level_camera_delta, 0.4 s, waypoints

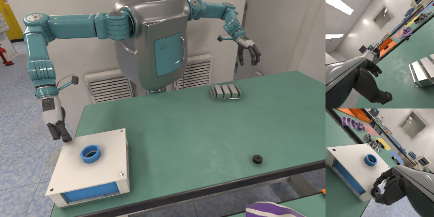R -357 395 441, 0 100 -1, 29 -1 -96, 6, tips 3 31 124, 27 60 126, 7 45 75. L 405 372 884, 14 94 -31, -37 34 87, 61, tips 15 -9 125, 21 -85 125, 4 -85 125. Base. Camera 503, -5 57 82, 100 8 0

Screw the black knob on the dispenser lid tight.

R500500500500500500494t509502499i495501499m500500500 L500500500500500500501t500500500i500500500m500500500 B500500500
